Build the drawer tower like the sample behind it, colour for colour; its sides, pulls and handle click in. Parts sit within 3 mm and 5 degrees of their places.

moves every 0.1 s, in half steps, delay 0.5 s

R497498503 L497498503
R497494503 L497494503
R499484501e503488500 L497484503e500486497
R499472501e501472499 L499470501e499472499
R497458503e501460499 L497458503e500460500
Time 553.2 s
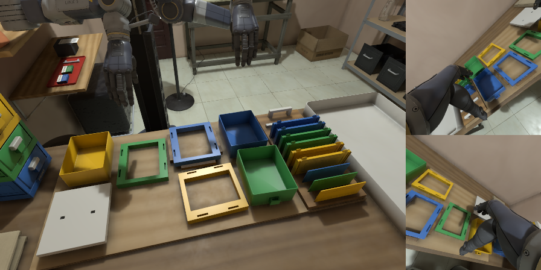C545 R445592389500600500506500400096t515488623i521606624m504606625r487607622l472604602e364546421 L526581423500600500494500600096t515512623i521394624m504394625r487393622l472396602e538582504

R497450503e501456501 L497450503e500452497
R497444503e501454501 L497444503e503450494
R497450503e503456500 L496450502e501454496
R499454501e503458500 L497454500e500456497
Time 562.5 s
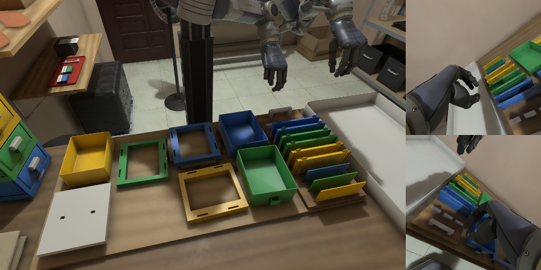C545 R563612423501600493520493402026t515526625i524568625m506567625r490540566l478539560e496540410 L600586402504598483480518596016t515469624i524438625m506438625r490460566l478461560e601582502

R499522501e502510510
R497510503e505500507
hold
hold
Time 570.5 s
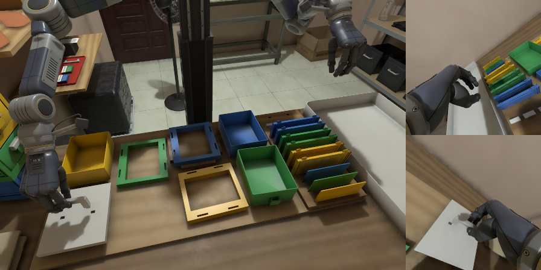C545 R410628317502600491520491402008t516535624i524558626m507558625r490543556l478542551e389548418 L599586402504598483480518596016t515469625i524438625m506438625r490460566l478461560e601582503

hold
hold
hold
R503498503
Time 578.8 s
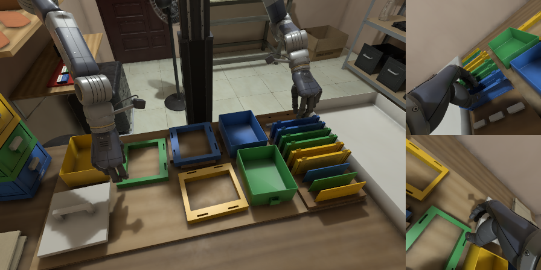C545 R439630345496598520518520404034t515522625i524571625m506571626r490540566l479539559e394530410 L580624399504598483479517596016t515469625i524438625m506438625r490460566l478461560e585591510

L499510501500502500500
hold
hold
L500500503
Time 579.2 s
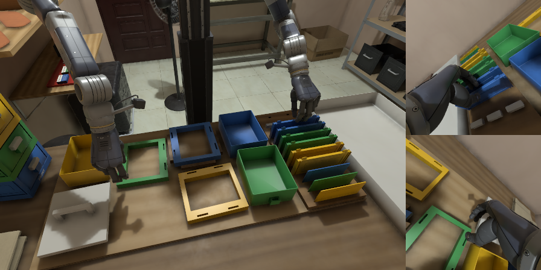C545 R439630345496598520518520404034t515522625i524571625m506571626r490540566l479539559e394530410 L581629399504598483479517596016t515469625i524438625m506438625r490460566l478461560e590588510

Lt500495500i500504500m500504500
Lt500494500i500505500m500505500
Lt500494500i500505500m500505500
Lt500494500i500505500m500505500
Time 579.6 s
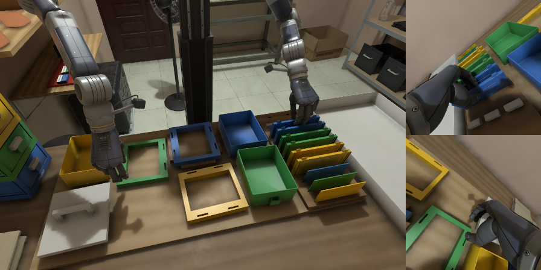C545 R439630345496598520518520404034t515522625i524571625m506571626r490540566l479539559e394530410 L581632399504598483480517596016t515469625i524438625m506438625r490460566l478461560e592587510

Lt500499500i500506500m500505500
Lt500495498i499503499m500502499
Lt501487495i498505497m500504497r500500497l501500498
Lt502478491i498507496m500507495
L500496503i498509496r500500497l501499497
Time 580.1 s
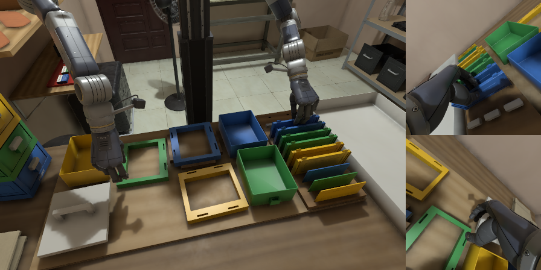C545 R439630345496598520518520404034t515522625i524571625m506571626r490540566l479539559e394530410 L581632399504598483480517596006t515464625i524442626m506442626r490460566l478461560e592587510

L500486503m499509496r500500497
L500474503r500500497l501500498e521486495
L497454503r500500497l500500498e548466487
L493438505500504500500r500500497l500500498e564448481
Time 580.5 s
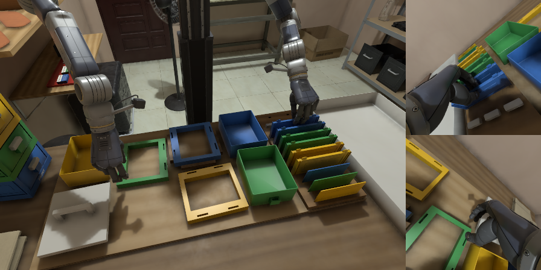C545 R439630345496598520518520404034t515522625i524571625m506571626r490540566l479539559e394530410 L581632399504598483480517596004t515462624i523444625m506444625r490460565l479461559e592587510

L476428508500516500500e560444482
L457428514500526500500r500499497l500499498e550446484
L443452518500532500500
L437478521501536499500
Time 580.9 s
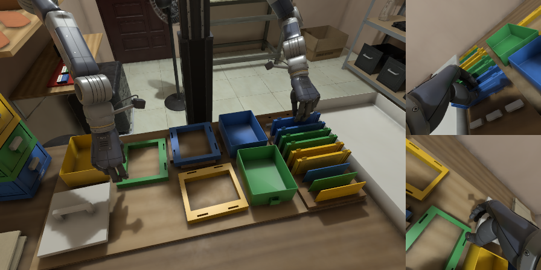C545 R439630345496598520518520404034t515522625i524571625m506571626r490540566l479539559e394530410 L581628399504598483480517596003t515461624i523444625m506444625r490460561l479460556e593585510

L436490519503538500500r500499499l500499498
L436494519501538501500
L437494518501538501500
L437494515501538499500r500499499
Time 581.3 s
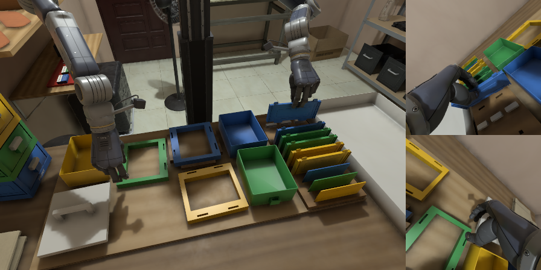C545 R439630345496598520518520404034t515522625i524571625m506571626r490540566l479539559e394530410 L574614401502598483493517598003t515461624i523444625m506444625r490460558l478460553e606574507

L438494511501538499500e519478453
L437492507501538501500
L439492501501536501500
L439494495501536499500
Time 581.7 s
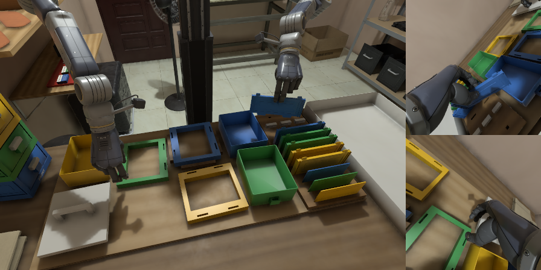C545 R439630345496598520518520404034t515522625i524571625m506571626r490540566l479539559e394530410 L560612405497599484521516596003t515461624i523444625m506444625r490459557l478459551e612566503

L439494492501538499500
L439492490500538500500
L440492483500536500500
L440494480500536500500
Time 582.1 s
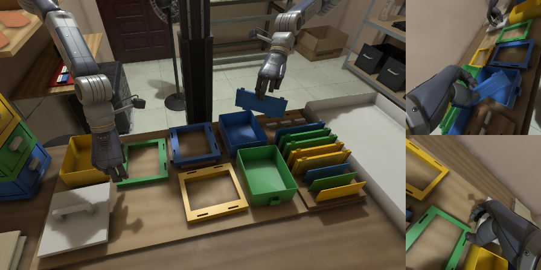C545 R439630345496598520518520404034t515522625i524571625m506571626r490540566l479539559e394530410 L546610406493599487548515587003t515461624i523444625m506444625r490458556l478458551e617560493

L441494475501538499500
L441494473501538499500
L441492473500538500500
L441496473500536500500
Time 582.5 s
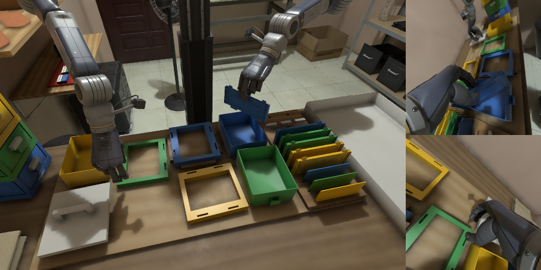C545 R439630345496598520518520404034t515522625i524571625m506571626r490540566l479539559e394530410 L533609404491599490570513570003t515461624i523444625m506444625r490458556l478458551e619554475

L442514471500536500500e449518431
L447534475500534500500
L464552486500524500500
L483562495500512500500
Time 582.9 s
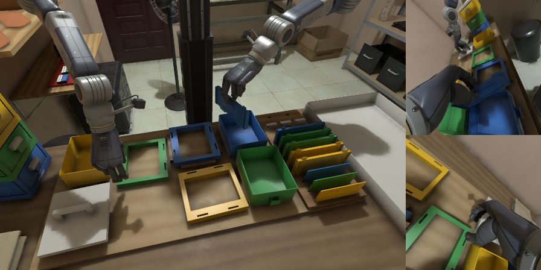C545 R439630345496598520518520404034t515522625i524571625m506571626r490540566l479539559e394530410 L519608398490599494587512547003t515461624i523444625m506444625r490458556l478458551e614547454

L496550499
L500530503
L503516503
L503510503
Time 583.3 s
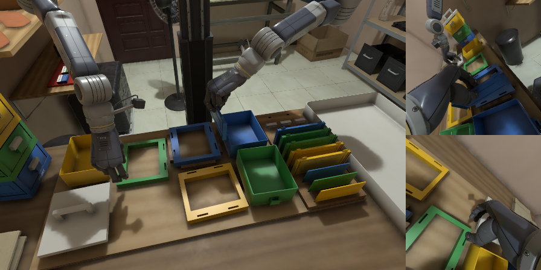C545 R439630345496598520518520404034t515522625i524571625m506571626r490540566l479539559e394530410 L507613391489599497597511524003t515461624i523444625m506444625r490458556l478458551e604550439

L501506501e499500499
Le498496496
hold
hold
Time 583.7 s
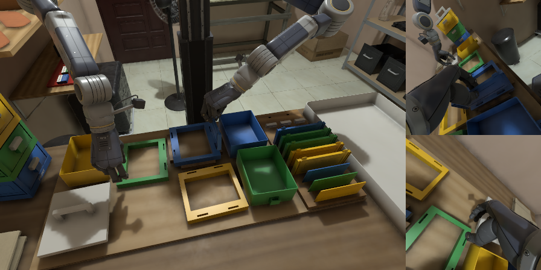C545 R439630345496598520518520404034t515522625i524571625m506571626r490540566l479539559e393530410 L506622391489599498597511520003t515461624i523444625m506444625r490458556l478458551e599558438

L502500504499502501500
L503504503
L503508503
L502508504
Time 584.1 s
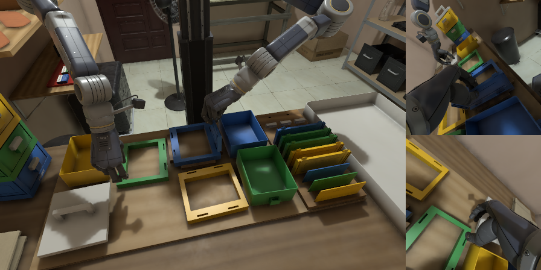C545 R439630345496598520518520404034t515522625i524571625m506571626r490540566l479539559e394530410 L506624391489599498597511521003t515461624i523444625m506444625r490458556l478458551e599558438

L500508503
L500510503
L500512503
L501514501
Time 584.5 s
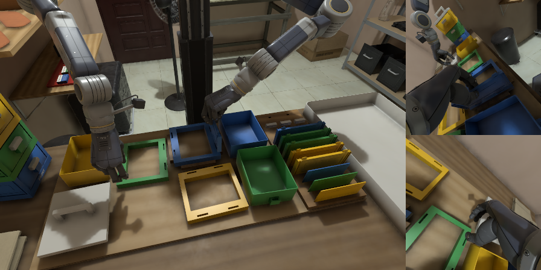C545 R439630345496598520518520404034t515522625i524571625m506571626r490540566l479539559e394530410 L506624391489599497597512520003t515461624i523444625m506444625r490458556l478458551e599559439

hold
hold
hold
L502504504t503477491i498512496m499512494
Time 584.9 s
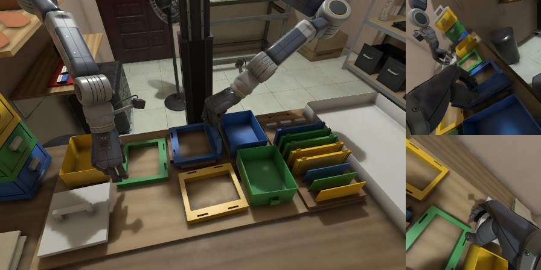C545 R439630345496598520518520404034t515522625i524571625m506571626r490540566l479539559e394530410 L506627391489599497597512520003t515461624i523444625m506444625r490458556l478458551e599561439

L502506504t506464480i497519491m499519489l501500501
L502512504t507457473i496523488m498522486
L502520504t507456472i493522489m499522486r499499500
L502528504i492520490m499521487
L503534503t507456471i494522488l500500499
hold
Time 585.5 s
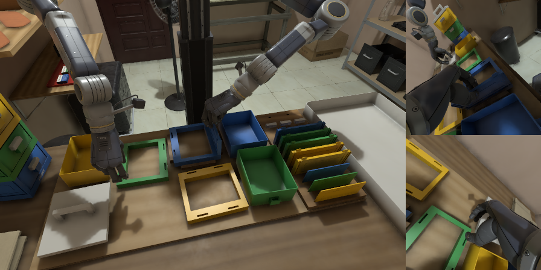C545 R439630345496598520518520404034t515522625i524571625m506571626r490540566l479539559e394530410 L506628391488599497597512520002t515461624i523444625m506444625r490458556l478458551e598562440

L501532501
L500532503
L502530504
L502518504e497502497
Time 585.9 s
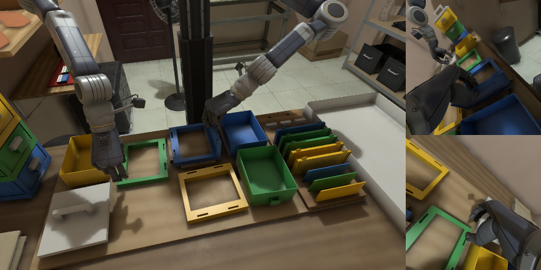C545 R439629345496598520518520404034t515522625i524571625m506571626r490540566l479539559e394530410 L506629391488599497597513520001t515460624i524445625m506444624r490457556l479458552e598563440

L502506504e500494494
L500496503e501492496
L502488504e503490497
L500488506
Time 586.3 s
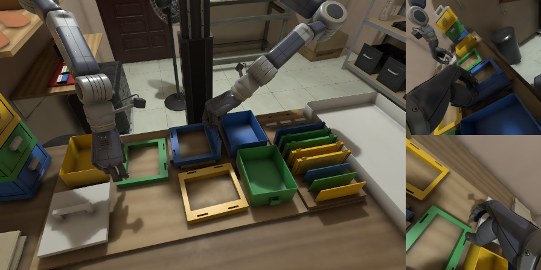C545 R439629345496598520518520404034t515522625i524571625m506571626r490540566l479539559e394530410 L506629391487599496597513520001t515460623i525444625m506444624r489457556l478458551e598564440

L500492506
hold
hold
hold
